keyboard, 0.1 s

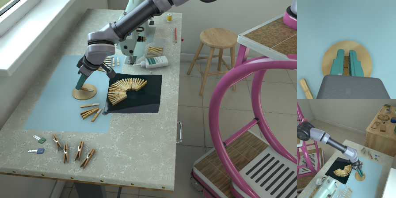R -274 654 825, -48 86 18, 35 0 94, 8. Camera 687, 0 66 75, 100 0 0

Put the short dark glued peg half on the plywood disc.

> f4 x8
